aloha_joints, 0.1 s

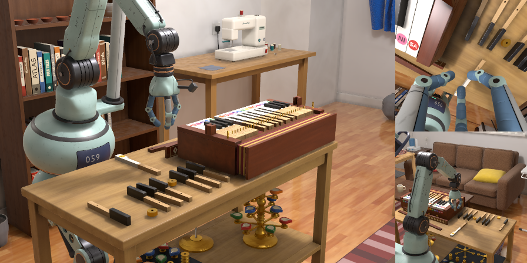R joints -1 7 113 1 49 91, 400 10 142, 0 1 -100, -1 -100 -1, 29, tips 0 -22 147, 19 11 147, -19 12 146. Torso joints 162. Base. Camera 1543 -1056 602, -66 69 -30, 73 69 -1
[-0.016, 0.122, 1.970, 0.014, 0.858, 1.588, 0.20, 0.000, -0.022, 0.147, 0.019, 0.011, 0.147, -0.019, 0.012, 0.146, 0.162, 0.000, 0.000, 0.000]

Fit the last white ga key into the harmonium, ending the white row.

[0.104, 0.150, 2.044, 0.024, 0.758, 1.462, 0.20, 0.000, -0.023, 0.147, 0.019, 0.011, 0.147, -0.019, 0.012, 0.146, 0.162, 0.000, 0.000, 0.000]
